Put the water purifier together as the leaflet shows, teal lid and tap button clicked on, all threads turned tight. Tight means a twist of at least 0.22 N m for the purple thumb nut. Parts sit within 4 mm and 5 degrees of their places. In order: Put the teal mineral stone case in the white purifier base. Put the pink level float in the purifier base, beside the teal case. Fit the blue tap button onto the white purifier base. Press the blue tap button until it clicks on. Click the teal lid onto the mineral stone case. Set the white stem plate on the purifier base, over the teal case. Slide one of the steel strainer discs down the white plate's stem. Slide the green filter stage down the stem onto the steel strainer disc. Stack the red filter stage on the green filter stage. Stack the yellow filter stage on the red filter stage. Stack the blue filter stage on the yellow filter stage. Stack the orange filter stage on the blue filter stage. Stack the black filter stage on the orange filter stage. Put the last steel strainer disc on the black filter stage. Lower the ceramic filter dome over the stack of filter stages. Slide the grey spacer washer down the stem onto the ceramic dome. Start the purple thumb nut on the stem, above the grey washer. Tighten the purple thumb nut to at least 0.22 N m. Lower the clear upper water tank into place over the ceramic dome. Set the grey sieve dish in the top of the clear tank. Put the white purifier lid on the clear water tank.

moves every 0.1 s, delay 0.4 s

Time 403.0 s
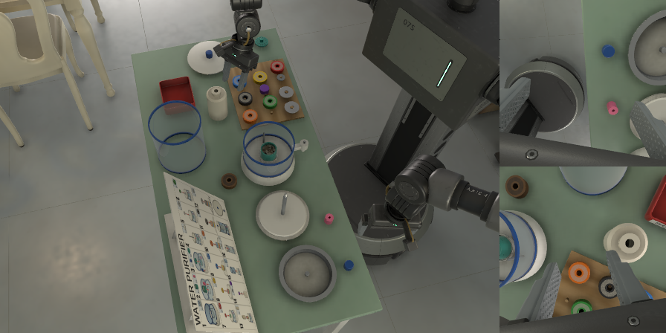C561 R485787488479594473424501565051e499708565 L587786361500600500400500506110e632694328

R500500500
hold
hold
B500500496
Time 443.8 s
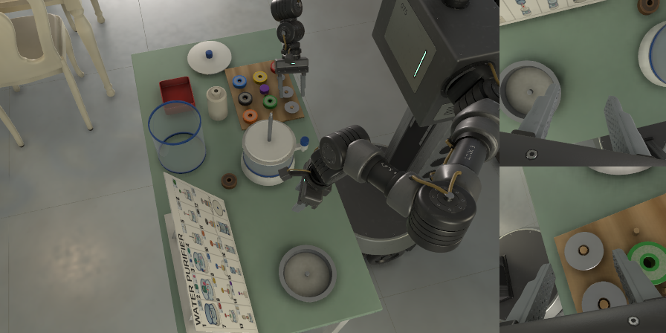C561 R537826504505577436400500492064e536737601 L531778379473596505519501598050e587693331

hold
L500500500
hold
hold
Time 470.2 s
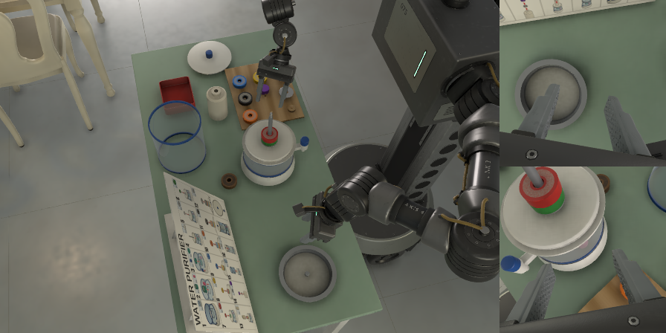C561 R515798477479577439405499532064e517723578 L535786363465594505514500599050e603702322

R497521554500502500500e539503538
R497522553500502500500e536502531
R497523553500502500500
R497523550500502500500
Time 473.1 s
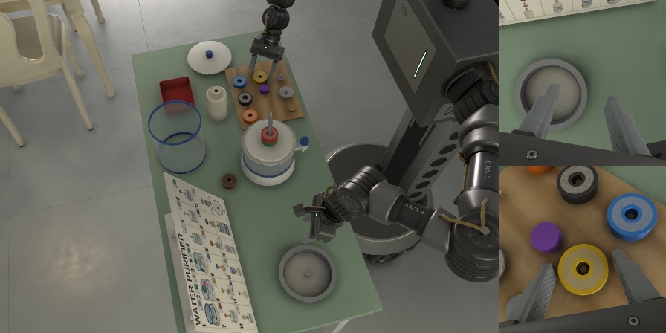C561 R509834531475577441408500539057e546735611 L535786363465594505514500599050e603702322

R500490499
R500480497
R501469487
R502461477
R502459468
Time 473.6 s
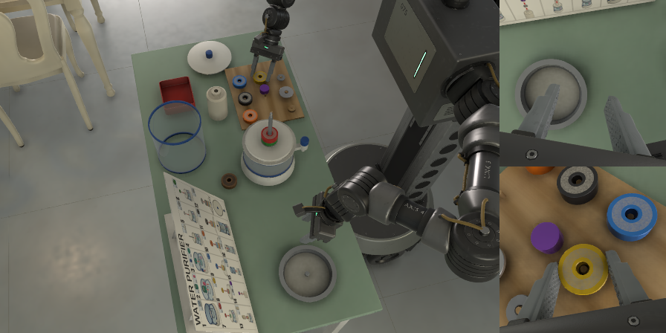C561 R509834531475577441408500539050e546735611 L535786364466594505514500599050e603702322

R502459463
R503461460
R503463459e474486480
R502463458
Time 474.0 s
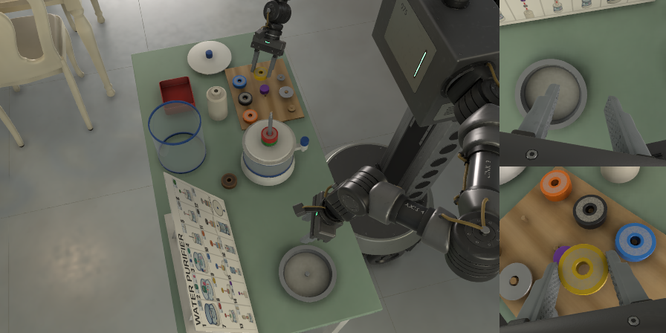C561 R509821525474577441408500540050e547731613 L535786364465594505514500599050e603702322

R503463457
R503464457
R503465456
R503466456
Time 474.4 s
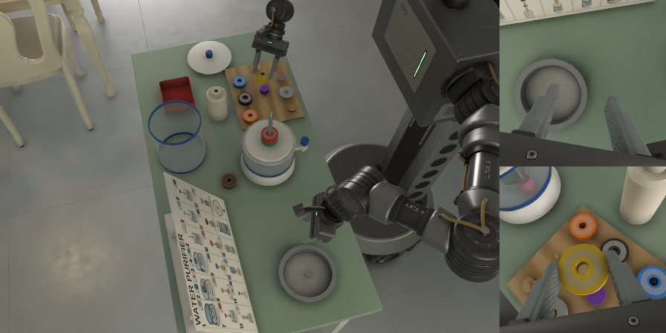C561 R510805509474576441408500540050e540726608 L535786364466594505514500599050e603702322

R503466455e470468452
R503467456
R503468455
R503468454
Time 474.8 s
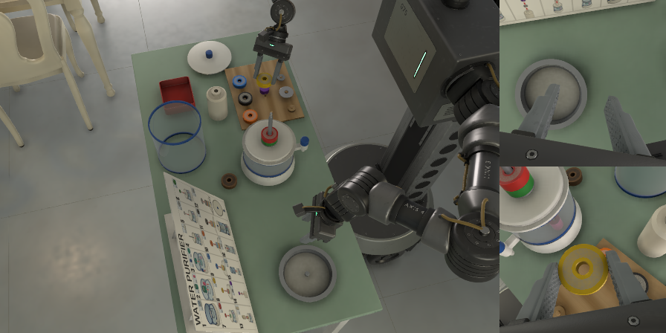C561 R511791491475577441408500539050e527719594 L535786364466594505514500599050e603702322

R503470455
R503471455
R504474455e495470450
R503478458
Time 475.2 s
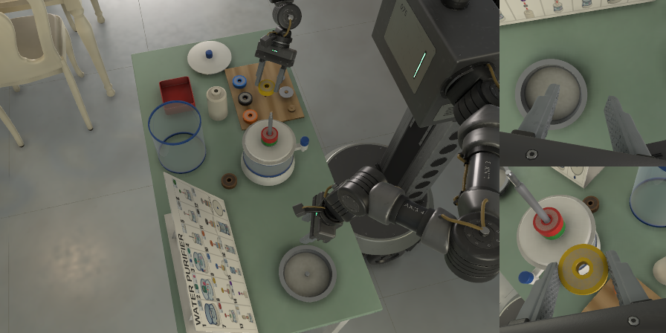C561 R512777473475577441408500539050e516706574 L535786363466594505514500599050e603702322

R502485464
R502495474
R501502483
R501504492
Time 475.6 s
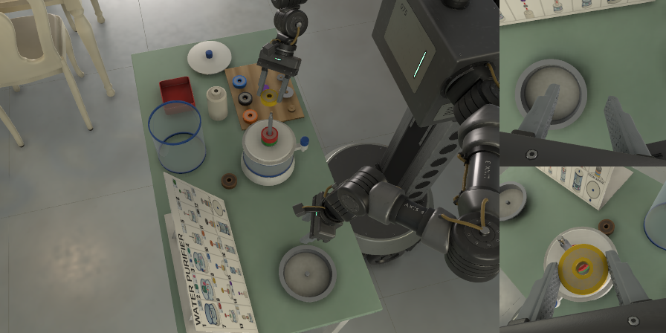C561 R514766454475577441408500540050e512693553 L535786364465594505514500599050e603702322

hold
hold
hold
hold
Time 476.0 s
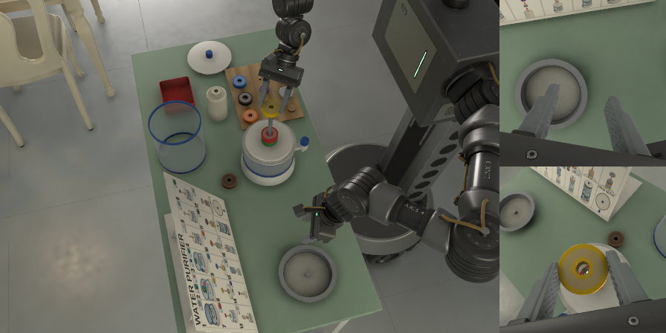C561 R514764444475577441408500539050e511690541 L535786363465594505514500599050e603702322

R500504501
R500508501
R500509500
R500509500
R500511500
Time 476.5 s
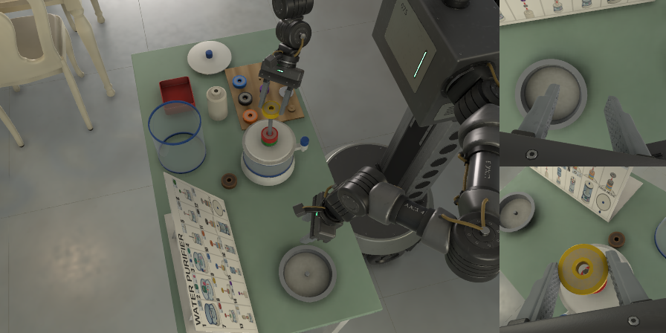C561 R514765444475577441408500539050e511690540 L535786363465594505514500599050e603702322

R500516500e498510497
R500529500
R500542500
R500544500
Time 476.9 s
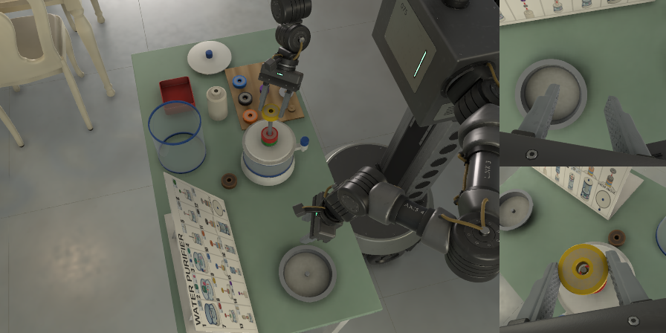C561 R514769444475577441408500539050e510693540 L535786363465594505514500599050e603702322

R500539501
R500529501
R501520501e499516500
R501510500
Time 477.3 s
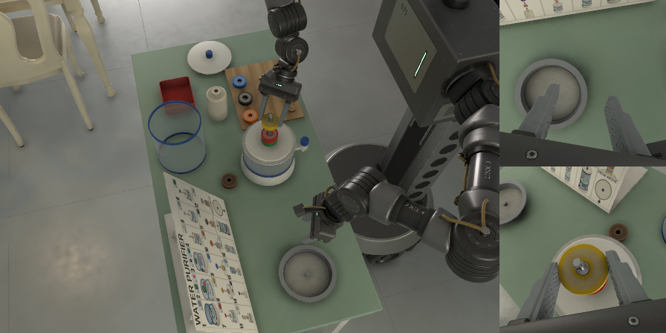C561 R514782444475577441408500539050e509702539 L535786363465594505514500599050e603702322

R500503500
hold
hold
R500500500500501500514
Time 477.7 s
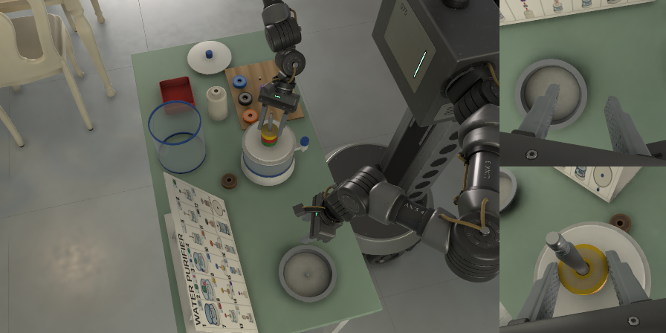C561 R514793444474577441408500540050e508714539 L535786364465594505514500599050e603702322

hold
R501500500500500500500
hold
hold
hold
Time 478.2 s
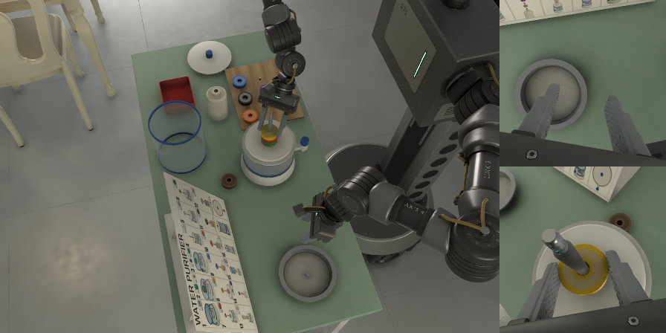C561 R514793444474577441408500540050e508715539 L535786364465594505514500599050e603702322

R501496505
R503488514
R502488528
R497496543
R492506552e509507559
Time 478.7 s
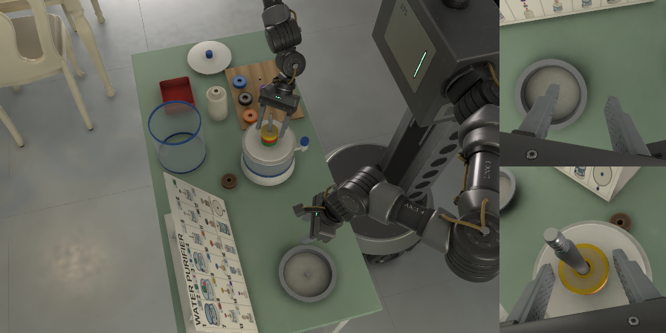C561 R514793444474577441408500540064e508715538 L535786363465594505514500599050e603702322

R489513554e514513563
R487517554e518515564
R487518552
R487520552
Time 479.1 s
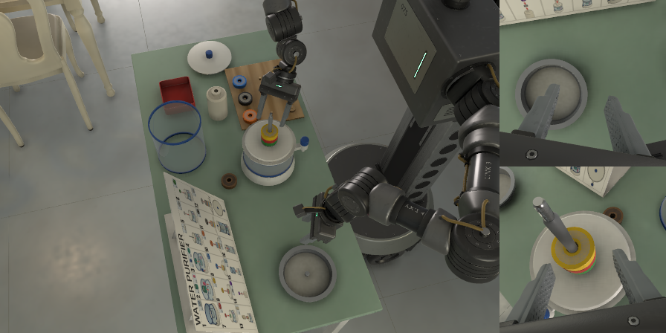C561 R515790454474577441408500540064e509713550 L535786363465594505514500599050e603702322

R486521552
R485522552
R485522551e530509541
R486523550e528505535
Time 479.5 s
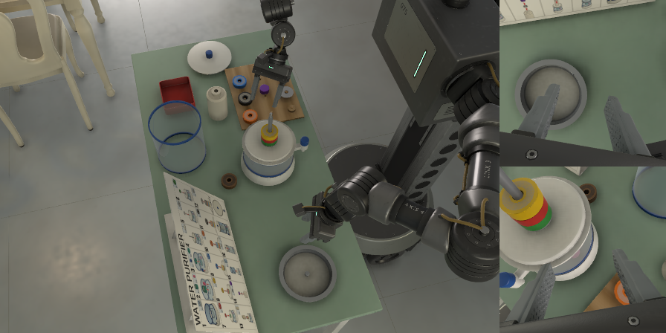C561 R510796476474577441408500540064e516719575 L535786364466594505514500599050e603702322

R486524550
R486525549
R485526550
R487525547
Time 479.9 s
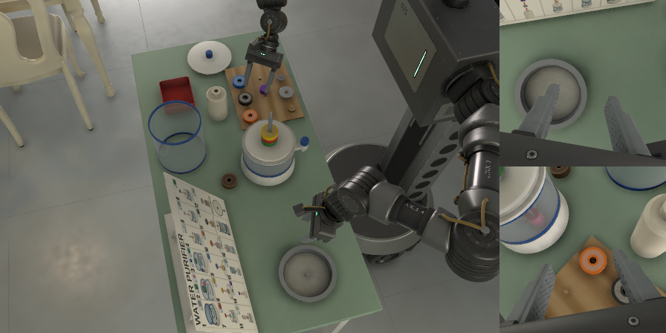C561 R504804497474576441408500540064e528724595 L535786364465594505514500599050e603702322

R488524542
R490522534
R492519524e502504501
R495514516
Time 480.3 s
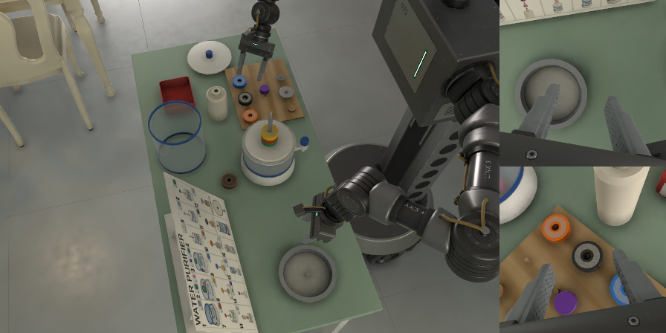C561 R498815517474576441408500540064e539727606 L535786363465594505514500599050e603702322

R497507507
hold
hold
hold
